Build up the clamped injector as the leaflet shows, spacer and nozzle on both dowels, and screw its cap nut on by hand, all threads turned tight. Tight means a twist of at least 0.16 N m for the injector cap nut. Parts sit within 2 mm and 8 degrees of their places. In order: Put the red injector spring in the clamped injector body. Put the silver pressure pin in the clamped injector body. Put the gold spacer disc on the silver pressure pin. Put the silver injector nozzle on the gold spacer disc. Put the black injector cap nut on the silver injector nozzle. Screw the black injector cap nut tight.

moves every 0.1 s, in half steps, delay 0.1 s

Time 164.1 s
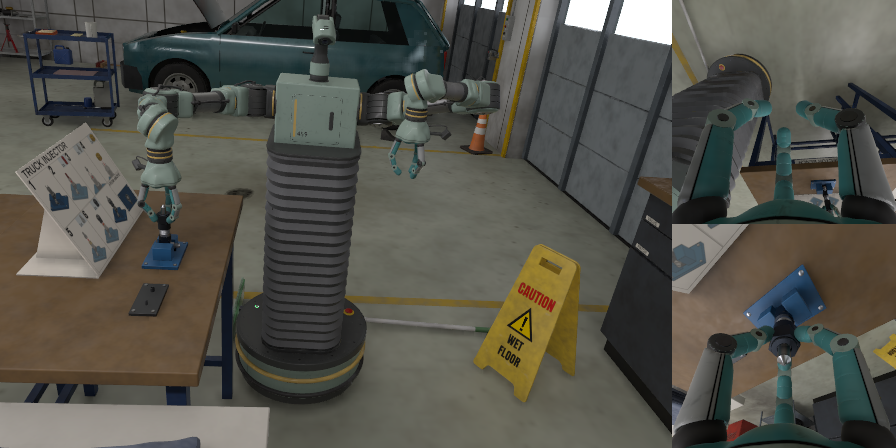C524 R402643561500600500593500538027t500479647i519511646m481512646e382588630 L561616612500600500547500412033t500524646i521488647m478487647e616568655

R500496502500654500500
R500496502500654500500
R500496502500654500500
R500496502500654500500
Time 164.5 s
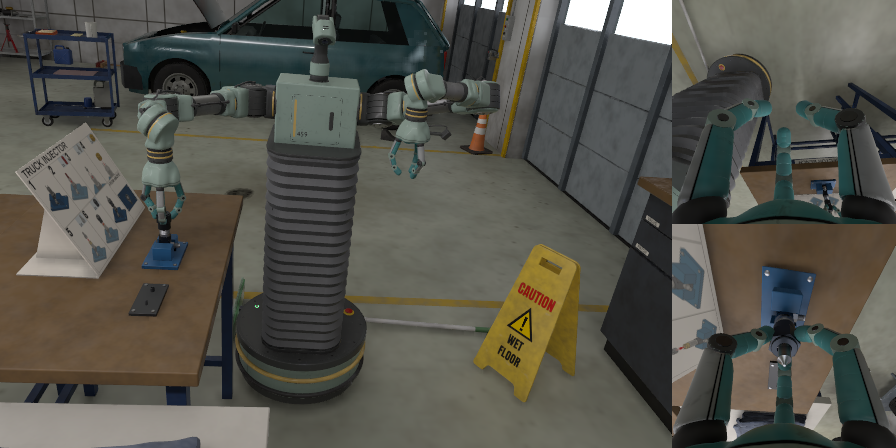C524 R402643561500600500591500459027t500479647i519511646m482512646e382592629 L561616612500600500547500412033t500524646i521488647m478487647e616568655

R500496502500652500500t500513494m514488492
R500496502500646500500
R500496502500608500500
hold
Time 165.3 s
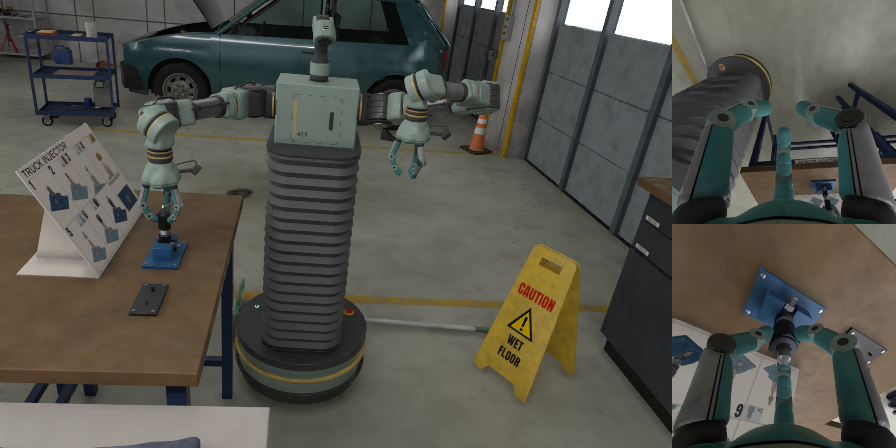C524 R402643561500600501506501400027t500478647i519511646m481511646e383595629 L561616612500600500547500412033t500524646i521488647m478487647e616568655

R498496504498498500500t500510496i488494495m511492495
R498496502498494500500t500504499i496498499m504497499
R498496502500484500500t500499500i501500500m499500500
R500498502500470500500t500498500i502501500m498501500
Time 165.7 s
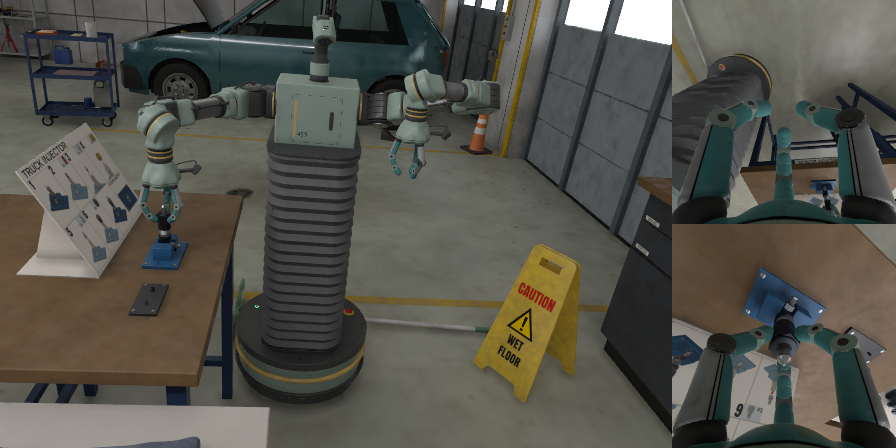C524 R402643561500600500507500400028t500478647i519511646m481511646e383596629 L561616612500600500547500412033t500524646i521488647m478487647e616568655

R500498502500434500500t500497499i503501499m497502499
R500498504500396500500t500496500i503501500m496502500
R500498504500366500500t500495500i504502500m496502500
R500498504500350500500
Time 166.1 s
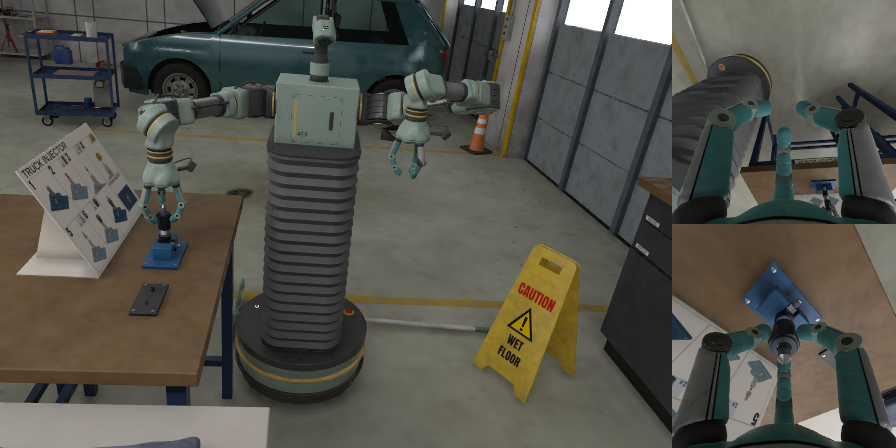C524 R402643561500600500542500409036t500474647i522513646m478513646e383594629 L561616612500600500547500412033t500524646i521488647m478487647e616568655

R500498504500346500500
R500496502500344500500
R500498502500344500500
R500496502500342500500
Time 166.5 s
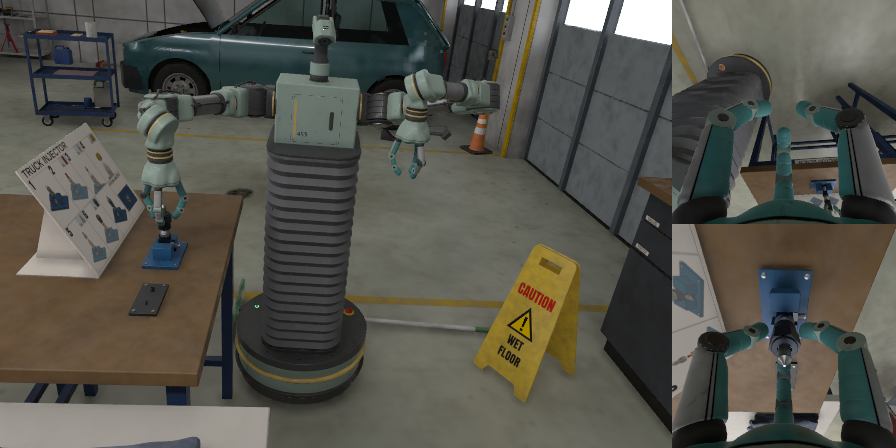C524 R402643561500600500595500468041t500471647i525514646m476514646e382591629 L561616612500600500547500412033t500524646i521488647m478487647e616568655

R500498504500342500500
R500496504500342500500
R500498504500342500500
R500498504500344500500
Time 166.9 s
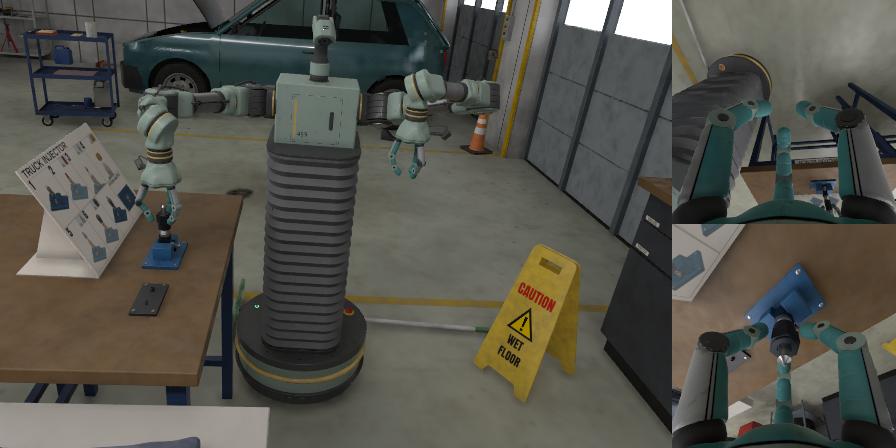C524 R402643561500600500587500549041t500471647i525514646m476514646e382588630 L561616612500600500547500412033t500524646i521488647m478487647e616568655

R500498502500344500500
R500498502500344500500
R500496502500342500500
R500496504500342500500
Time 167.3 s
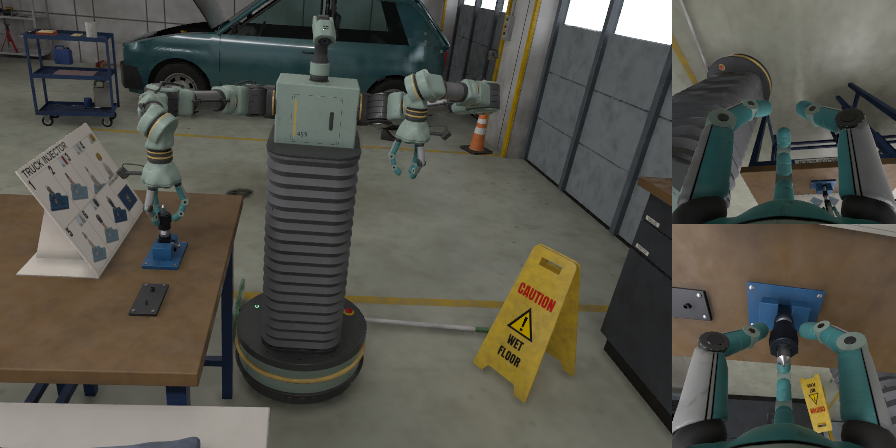C524 R402643561500600500523500597041t500471647i525514646m476514646e383585630 L561616612500600500547500412033t500524646i521488647m478487647e616568655

R500496504500342500500
R502496504500342500500
R500498502500342500500
R500498502500350500500
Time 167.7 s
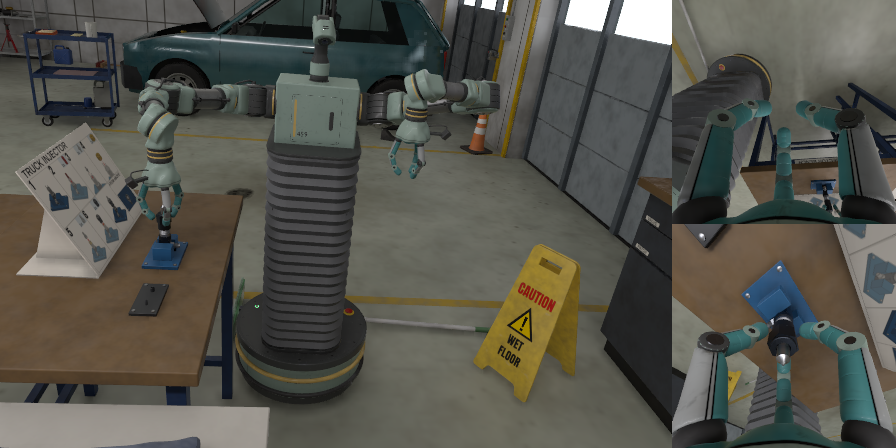C524 R402643561500600500452500588041t500471647i525514646m476514646e383583630 L561616612500600500547500412033t500524646i521488647m478487647e616568655

R500496502500390500500
R500496502500434500500
hold
R500498504
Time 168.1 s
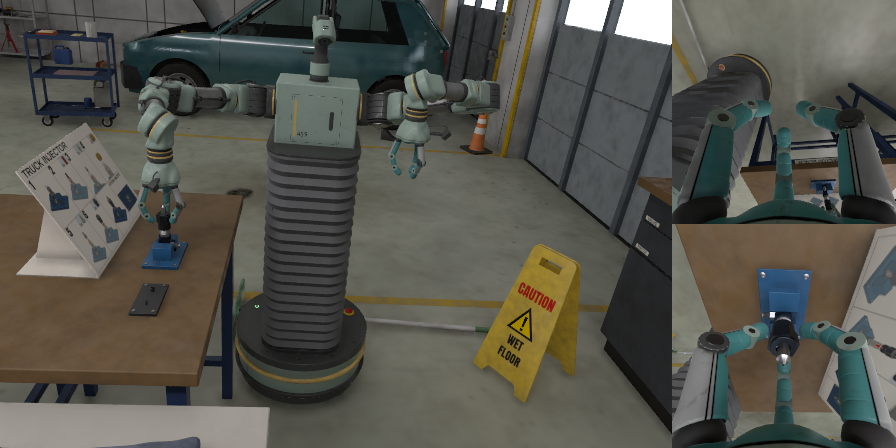C524 R402643561500600500408500539041t500471647i525514646m476514646e383581630 L561616612500600500547500412033t500524646i521488647m478487647e616568655

hold
hold
R500498504500502500500t500505500i497498501m503499501
R500498502500506500500i496498501m503498501
R500498502500510500500t500506500i496498500m504498500
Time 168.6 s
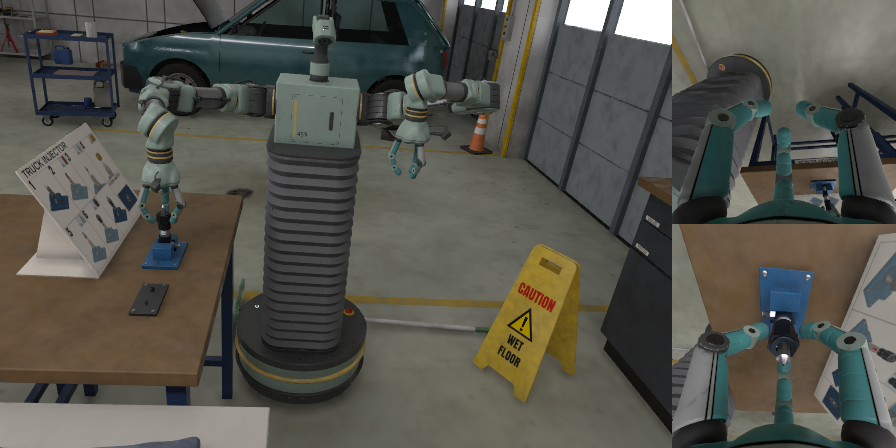C524 R402643561500600500407500536041t500471647i525514646m476514646e383581630 L561616612500600500547500412033t500524646i521488647m478487647e616568655

R500498502500520500500t500506500i494497500m505497500
R500496504500554500500t500503500i494497500m505497500
R500496504500590500500t500500499i495497500m505497500e502518498
R500498504500620500500t500505498i496498498m504497498
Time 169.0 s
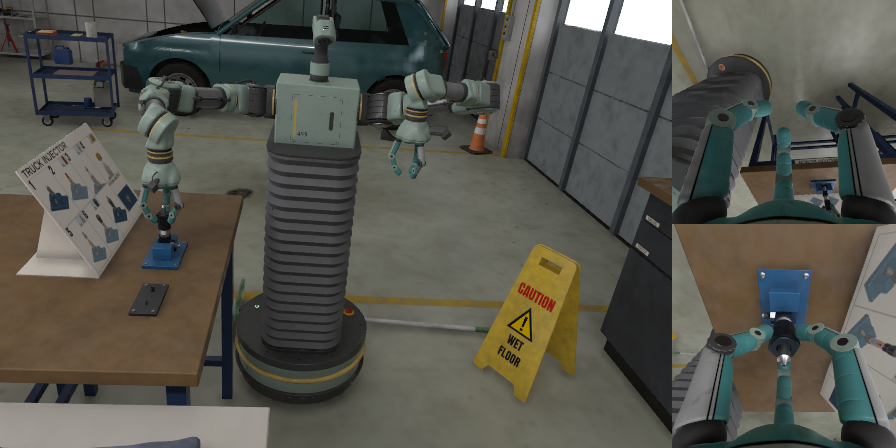C524 R402643561500600500411499546030t500477647i520511647m480512647e384581630 L561616612500600500547500412033t500524646i521488647m478487647e616568655

R500498502498636500500t500511496i490494494m509494495
R500498502498642500500t500513496i487494493m511493494
R500498502498644500500t500511496
R500496504500644500500t500511496i487493494m512492494
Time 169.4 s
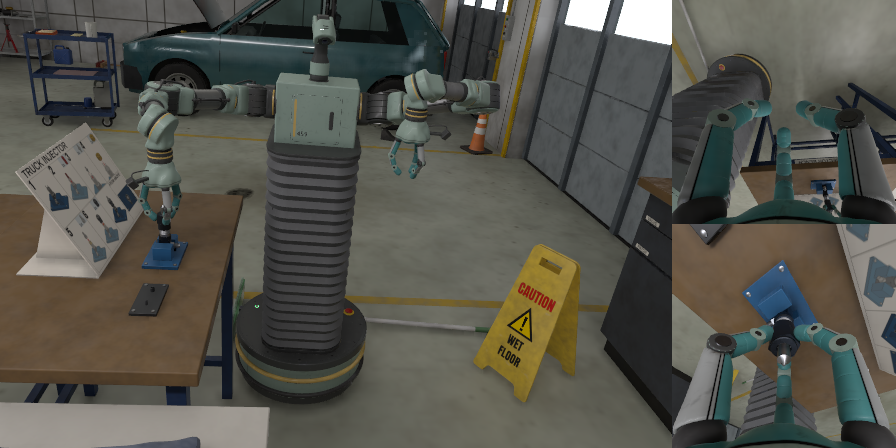C524 R402643561500600500458500591027t500478647i519511647m481512647e383584630 L561616612500600500547500412033t500524646i521488647m478487647e616568655

R500496504500644500500t500512495i486491493m514490493
R500496504500644500500t500513494i484490491m515489491
R500496504500644500500t500514494i483490491m516489491
R500496504500644500500
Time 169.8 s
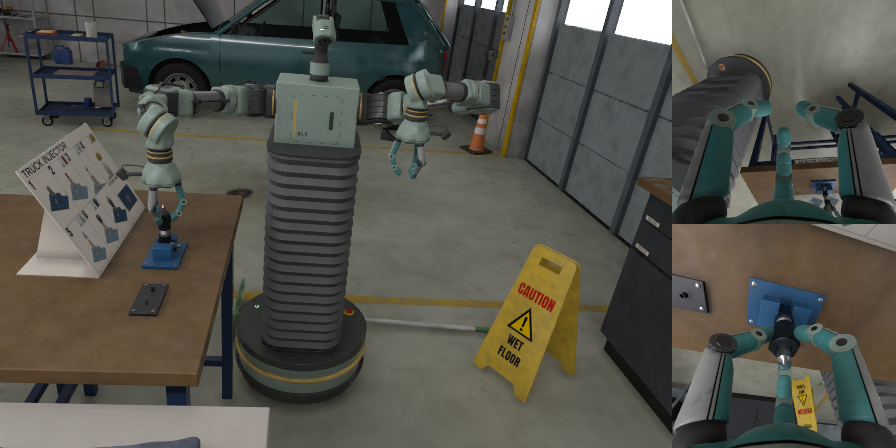C524 R402643561500600500532500595027t500479647i519511647m481511647e383586630 L561616612500600500547500412033t500524646i521488647m478487647e616568655

R500496504500644500500
R500496504500644500500
R500496502500644500500
R500496502500644500500
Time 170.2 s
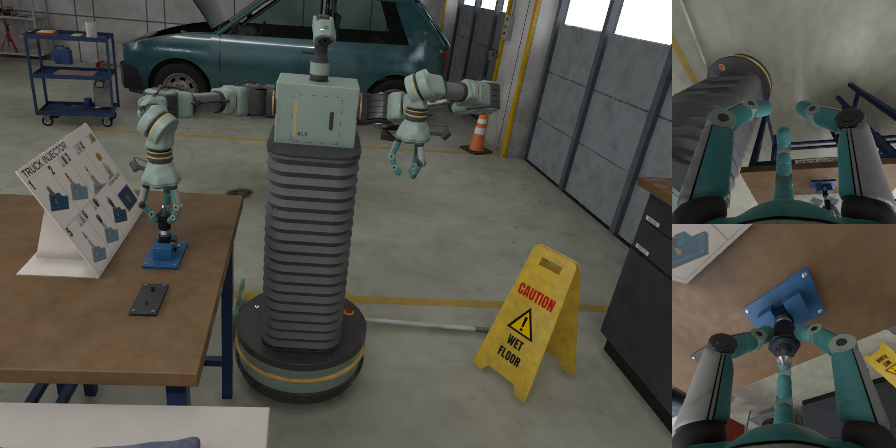C524 R402643561500600500588500547027t500479647i518511647m481511647e382588630 L561616612500600500547500412033t500524646i521488647m478487647e616568655

R500496502500644500500
R500496502500644500500
R500496502500644500500
R500496502500644500500
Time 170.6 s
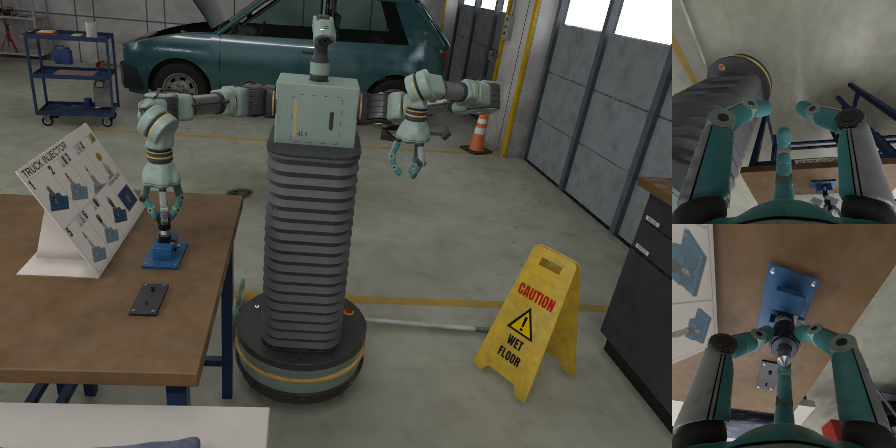C524 R402643561500600500596500473027t500479647i519511647m481511647e383591629 L561616612500600500547500412033t500524646i521488647m478487647e616568655

R500496502500644500500
R500496502500644500500
R500496502500638500500
R500496502498602500500
